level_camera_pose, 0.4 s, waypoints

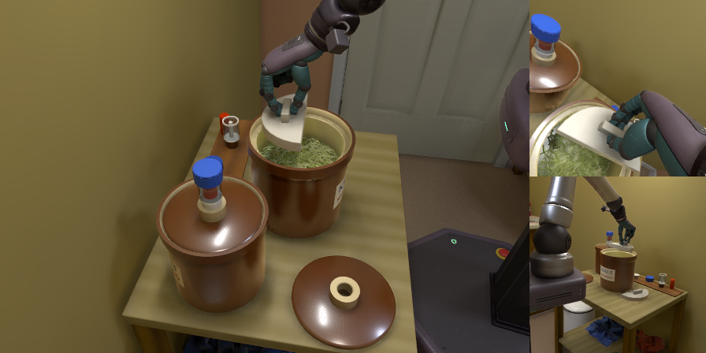R 34 416 641, 3 100 1, -98 3 18, 10, tips 15 31 124, 24 55 125, 7 56 125, -10 43 56, -22 42 51. Base. Camera 670, 0 68 74, 100 0 0
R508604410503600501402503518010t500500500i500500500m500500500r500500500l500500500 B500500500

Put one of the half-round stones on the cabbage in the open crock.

R506606411502600501402502518000t503523492i498488495m499491495l501499501
